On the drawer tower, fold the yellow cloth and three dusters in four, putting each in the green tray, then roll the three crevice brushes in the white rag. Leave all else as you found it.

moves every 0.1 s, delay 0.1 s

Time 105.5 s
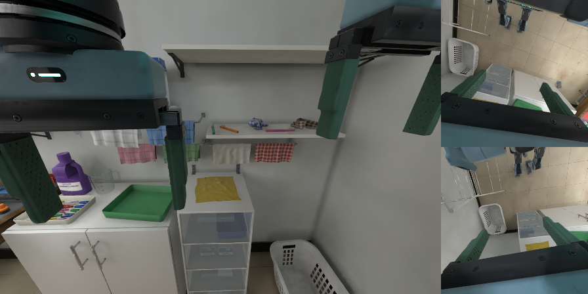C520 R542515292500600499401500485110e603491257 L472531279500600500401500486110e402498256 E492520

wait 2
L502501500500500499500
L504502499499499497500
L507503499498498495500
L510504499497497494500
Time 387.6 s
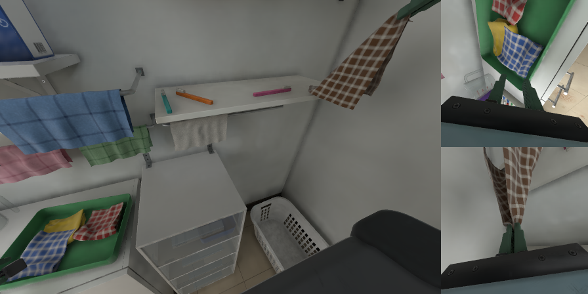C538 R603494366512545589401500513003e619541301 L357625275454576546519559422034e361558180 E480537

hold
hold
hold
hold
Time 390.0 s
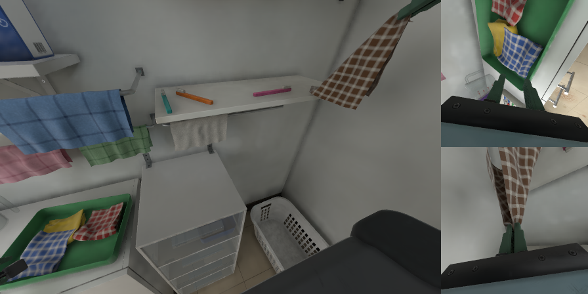C538 R602494365511544589401500512003e619541300 L358624275453575547516559421038e361558179 E480537

R489502484502496500500e511502488 L510490506501509505500
R487504484502496500500e510504489 L512489507501510505500
R485505485502496500500 L512489507500511506500
R482504488501496500500 L512487508501511507500
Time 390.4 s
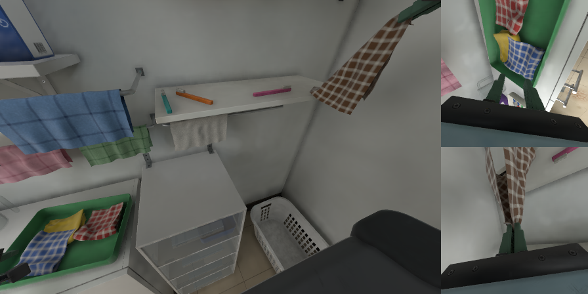C538 R597495358506542591400500507003e623542296 L362620278455571553502560420038e361558180 E480537

R480506491500496500500 L513490508501511506503
R479506493500496500500e501500499 L513491509501511506500
R479506493500497500500e502497497 L512490510501511506500
R479507493499497500500e500498500 L513491509500511506500
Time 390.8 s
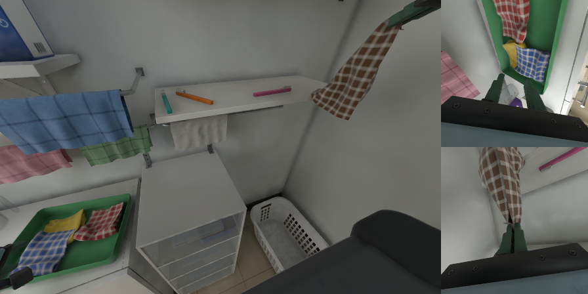C538 R589498354502541591400500502003e624543295 L368615281458567561483561422041e361558179 E480537

R478507493499497500500e498497502 L513491509501512507500
R477509494499497500500e498498502 L513493509501512506500
R478508494499497500500e499497501 L512492510501511506500
R478509494499497500500e497498503 L513493510500511506500
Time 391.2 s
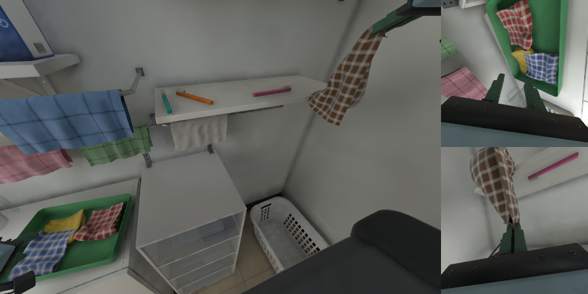C538 R579501351498542591400500498003e624542296 L373611286463562569464559428041e361558180 E480537

R478509494499497500500e496499505 L514494509500511506500
R477508493499497501500e497498504 L514493509501511506500
R476509493499497500500e498497503 L514495508501511506500
R476509493499497500500e495494504 L513495508501511507500
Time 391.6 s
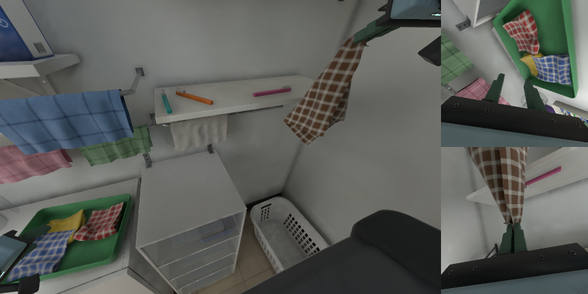C538 R570505348494543590400499494003e622541297 L379609289469559575447555435041e360559182 E480537

R477509494499497500500e494495505 L514496508501511507500
R476509494498498500500e494493506 L514497508501511506500
R476509493498498500500e494491505 L514497508501511506500
R476509494498498500500e494491505 L514498507500511506500
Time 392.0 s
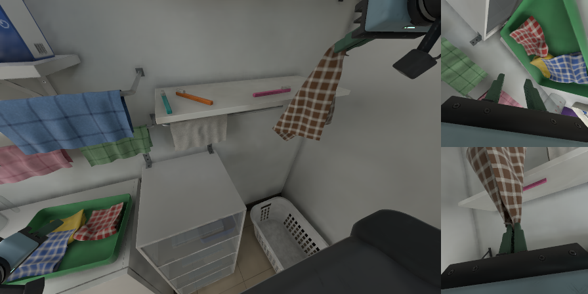C538 R559509345491545589400500490003e620538299 L385607293476555580432550446041e360560183 E480537

R475509494499498500500e493490505 L514497507501512506500
R474509494499498500500e492489506 L514497508501512506500
R474510494498497500500e491489507 L514499507500511506500
R474510494e490489507 L515498507500511506500
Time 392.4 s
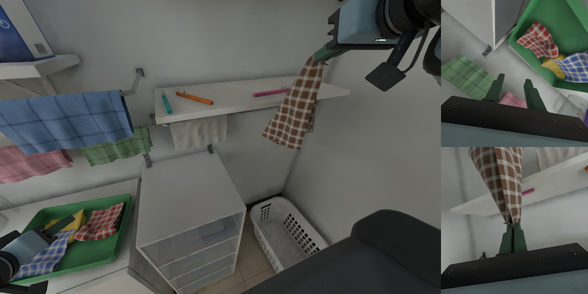C538 R549513342489547588401500488003e616534302 L391606297486552584420543459041e360561185 E480537

R474510494498498500500e490488506 L515498507501511506500e499501503
R474510494498498499500e489486505 L515498508501511506500e499504507
R474510495498498499500e488487506 L516499507501511506500
R473511495499498500500e485488507 L517498507501511507500
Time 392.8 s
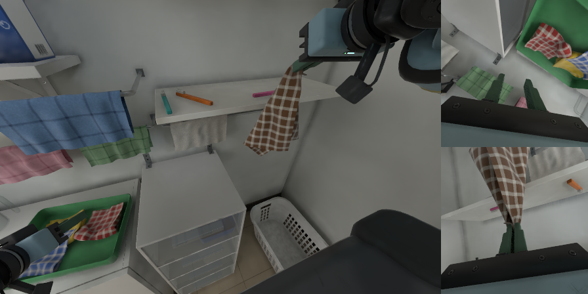C538 R538518340487550586401500485003e612528304 L398605299495551586410536473041e360562188 E480537

R473508494499497500500e486487506 L517495508501511507500
R473512495498497500500e486487505 L517499507500511506500
R473511496498498500500e484487506 L518498507501511506500
R472511495498499500500e478488509 L519497506501512506500
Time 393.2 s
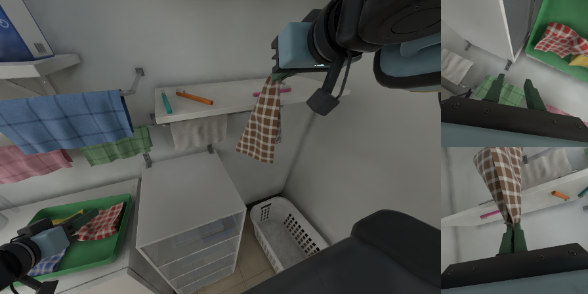C538 R526522337484551584402500482003e605523307 L405604303504550587404527489041e360564192 E480537

R471512496498499500500e478489509 L520499506500512506500
R471511496498499500500e478486506 L520497506501511506500
R471512497497499499500e475487507 L522498505501511506500
R471511497497499499500e474491509 L523497504501511506500
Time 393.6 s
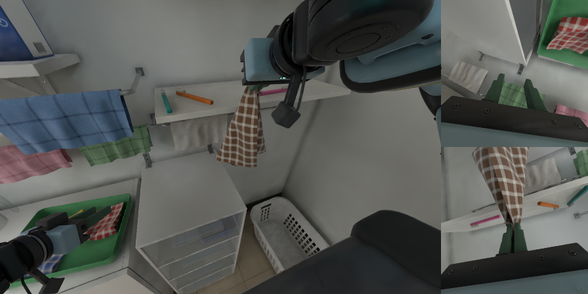C538 R514527335484554583402500481003e596517310 L414603305514550585402518506041e360565196 E480537

R470513498497498500500e473495509 L524498504500511506500
R469514498498498500500e475491505 L525499504500511506500
R470513498498499500500e476487502 L525498504501511506500
R472511498498499500500 L524497503501510506500
